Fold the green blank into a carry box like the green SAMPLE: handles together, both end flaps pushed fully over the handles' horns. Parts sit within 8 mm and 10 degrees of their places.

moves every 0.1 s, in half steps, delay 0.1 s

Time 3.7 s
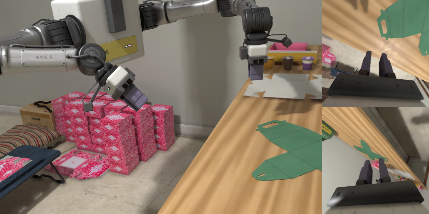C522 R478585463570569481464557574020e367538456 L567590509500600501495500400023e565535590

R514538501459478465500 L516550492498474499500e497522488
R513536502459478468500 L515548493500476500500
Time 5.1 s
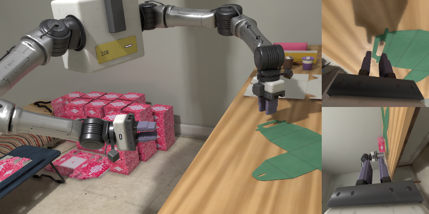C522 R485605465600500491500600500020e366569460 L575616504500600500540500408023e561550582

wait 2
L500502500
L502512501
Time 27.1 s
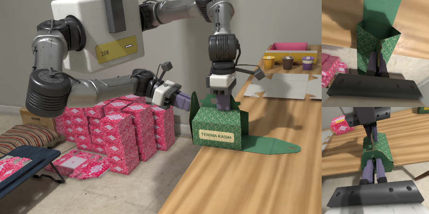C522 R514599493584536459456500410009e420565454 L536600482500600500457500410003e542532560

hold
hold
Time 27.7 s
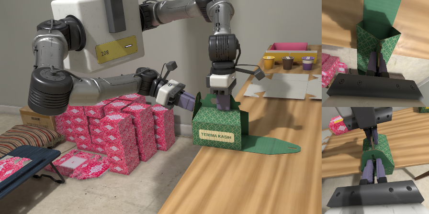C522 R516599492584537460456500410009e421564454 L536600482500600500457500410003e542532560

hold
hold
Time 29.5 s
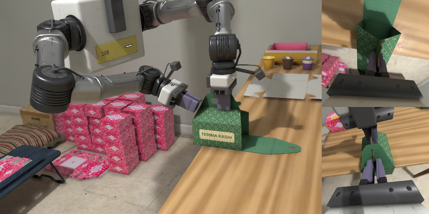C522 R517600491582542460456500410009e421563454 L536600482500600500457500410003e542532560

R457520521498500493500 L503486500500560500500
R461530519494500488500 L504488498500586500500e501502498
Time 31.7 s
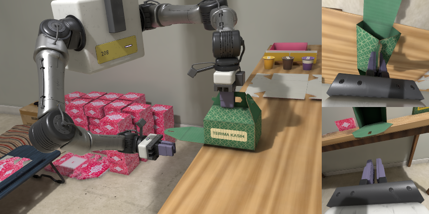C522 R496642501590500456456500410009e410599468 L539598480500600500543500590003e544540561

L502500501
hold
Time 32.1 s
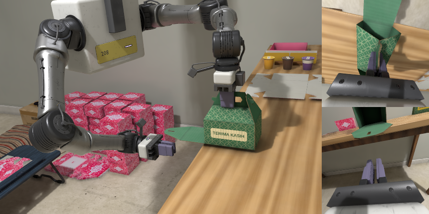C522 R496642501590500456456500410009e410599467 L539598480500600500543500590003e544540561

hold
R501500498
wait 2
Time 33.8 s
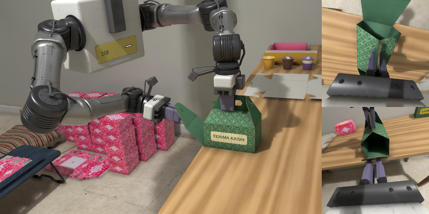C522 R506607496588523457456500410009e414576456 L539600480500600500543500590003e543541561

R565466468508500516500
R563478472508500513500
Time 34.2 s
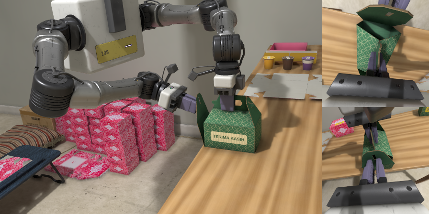C522 R519600490585534459456500410009e422565454 L539600480500600500543500590003e543541561

R528496486501500506500
R517498490502500504500
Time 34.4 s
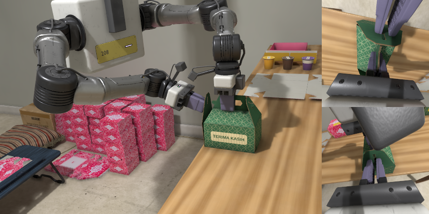C522 R524599488584537460456500410009e425563455 L539600480500600500543500590003e543541561

R514502495504500505500
R513504492502500507500
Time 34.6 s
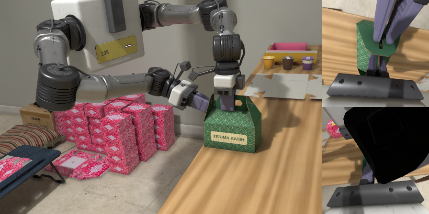C522 R526599487583538460457500410009e426562455 L539600480500600500543500590003e543541561

R515506493
R512506494502500504500
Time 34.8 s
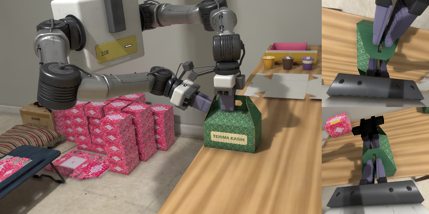C522 R527599486582541460457500410009e427561455 L539600480500600500543500590003e543541561

R507506498
hold
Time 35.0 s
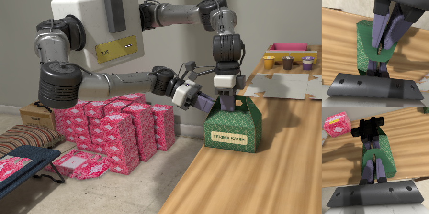C522 R528599485582541460457500410009e428561455 L539600480500600500543500590003e543541561

hold
R495506504
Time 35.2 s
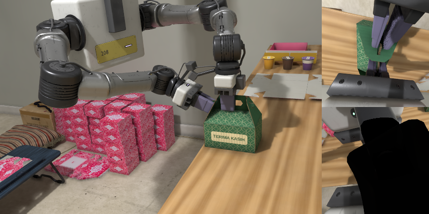C522 R528599485581543461457500410009e428561455 L539600480500600500543500590003e543541561

R485506507 L499504502500500500510
R484504508
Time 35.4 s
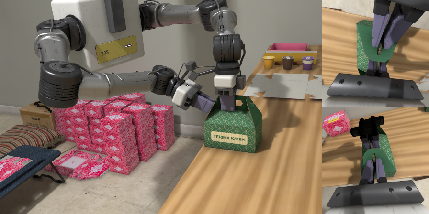C522 R528600485581543461457500410009e428561455 L539600480500600500543500590003e543541561

L499504502
hold
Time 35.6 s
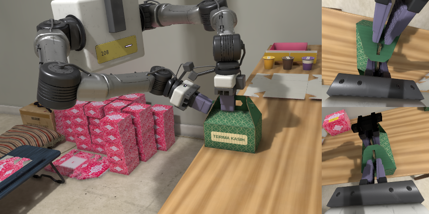C522 R526600486581543461457500410009e427561455 L539600480500600500543500590012e543541561

R498500499500500500540 L500496500500500500540
R483500500500500500540 L500476500500500500540
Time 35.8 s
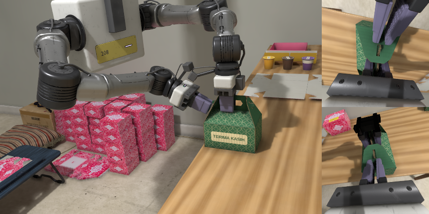C522 R526600486581543461457500410009e427561455 L539601480500600500543500590018e544541561

R463500503500500500540 L499452502500500500538
R448500504500500500540 L500430503
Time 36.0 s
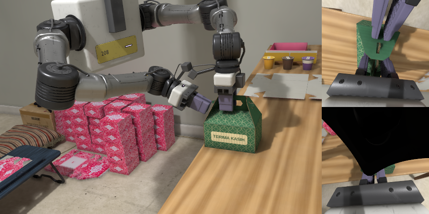C522 R524600487581543461457500410009e425561454 L539597480500600500543500590036e544540561

R442500505500500500540 L500422507
R439502505500500500540 L502416514e509450519
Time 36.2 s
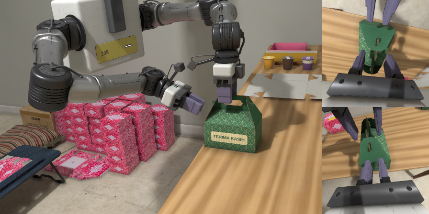C522 R518600487581543461457500410023e421562453 L539590481500600500543500590054e544537562

R438502504500500500533 L505418521e511446525
R438500504 L506420526
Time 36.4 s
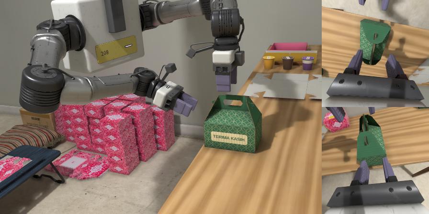C522 R513600487581543461457500410036e416562452 L539583482500600500543500590060e545532563

R440500503 L503424530
R453500503 L502440524
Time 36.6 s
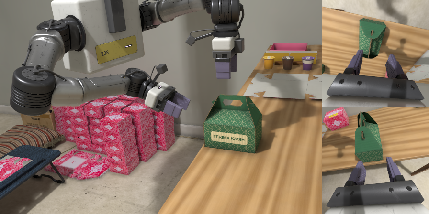C522 R505600488582543461457500410059e411562452 L539573485500600500543500590060e546526566

R469500502 L501460516
R484500501 L501482508500500500500
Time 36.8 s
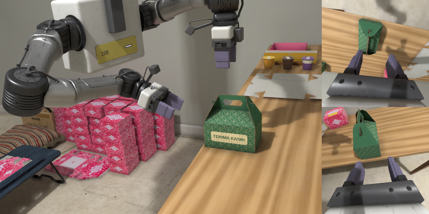C522 R501600488581543461457500410060e406562451 L540567488500600500543500590060e548523569

Re498494499 L500494503
hold
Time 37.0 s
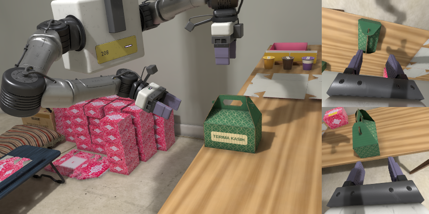C522 R499600488581543461457500410060e404562451 L540566488500600500543500590060e548521569

hold
hold
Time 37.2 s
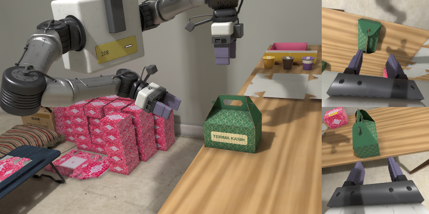C522 R499600488582543461457500410060e405562451 L540566488500600500543500590060e548521570

hold
hold
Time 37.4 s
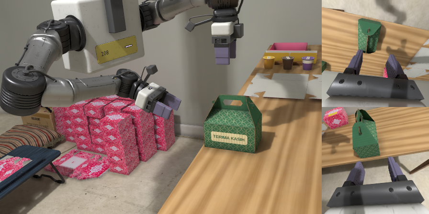C522 R499600488581543461457500410060e405562451 L540566488500600500543500590060e548521570

hold
hold
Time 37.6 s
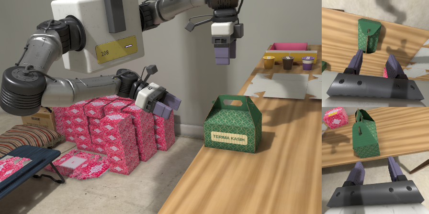C522 R499600488581543461457500410060e405562451 L540566488500600500543500590060e548521570

hold
hold
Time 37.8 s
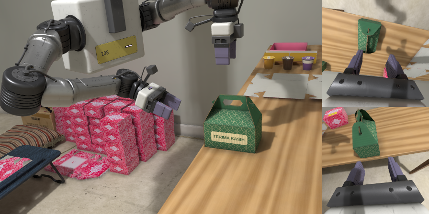C522 R499600488581543461457500410060e405562451 L540566488500600500543500590060e548521570

done
